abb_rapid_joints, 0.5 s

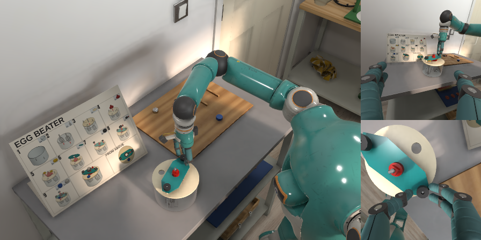R joints 96 69 -61 110 -81 97 -39, 451 -198 143, 0 0 -100, 22 -98 0, 30, tips 0 -24 146, 12 23 147, -12 23 147. L joints 24 41 18 117 -69 66 -135, 453 196 197, 36 -93 -7, -93 -37 0, 126, tips 0 75 145, 12 -74 147, -12 -74 147. Torso joints 449. Base. Camera 574 609 1170, -9 -69 -72, -99 14 0
T_ROB_R: MoveAbsJ [95.9,68.8,-61.4,110.2,-80.8,96.8,-38.8], vmax, fine, tool0;
T_ROB_R: g_MoveTo 29.7;
T_ROB_R: Set_thumb [0.0,-23.8,145.6];
T_ROB_R: Set_index [11.5,23.1,146.9];
T_ROB_R: Set_middle [-11.5,23.0,146.8];
T_ROB_L: MoveAbsJ [24.2,40.8,17.5,116.7,-69.3,66.2,-135.4], vmax, fine, tool0;
T_ROB_L: g_MoveTo 126.1;
T_ROB_L: Set_thumb [0.0,75.1,145.4];
T_ROB_L: Set_index [11.5,-74.1,146.5];
T_ROB_L: Set_middle [-11.5,-74.1,146.5];
Set_torso [449.0];
Set_base [0.0,0.0,0.0];

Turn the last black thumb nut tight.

T_ROB_R: MoveAbsJ [94.2,68.8,-58.6,110.7,-81.3,98.5,-101.1], vmax, fine, tool0;
T_ROB_R: g_MoveTo 30.3;
T_ROB_R: Set_thumb [0.0,-23.9,145.6];
T_ROB_R: Set_index [11.5,23.7,146.8];
T_ROB_R: Set_middle [-11.5,24.0,146.8];
T_ROB_L: MoveAbsJ [24.4,41.0,17.7,117.0,-69.3,66.1,-135.1], vmax, fine, tool0;
Set_torso [447.7];
